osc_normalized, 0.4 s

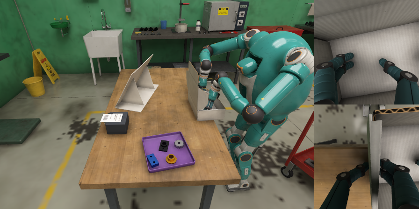R 387 -102 826, 9 0 -100, -5 100 0, 4, tips 0 -1 145, 12 20 144, -12 21 145. L 388 67 822, 30 -2 -95, -19 -98 -4, 60, tips 0 38 145, 12 -38 147, -12 -38 146. Base. Camera 710 1049 1495, -1 -84 -54, -100 2 -2

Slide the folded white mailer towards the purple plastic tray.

[-0.003, -0.001, -0.073, 0.000, 0.000, 0.000, 1.00, 0.000, 0.000, 0.000, 0.000, 0.000, 0.000, 0.000, -0.010, 0.004, 0.003, -0.002, -0.001, 0.000, 0.000, 0.000, -0.03, 0.000, 0.000, 0.000, 0.000, 0.000, 0.000, 0.000, 0.000, 0.000, 0.000, 0.000, 0.000]
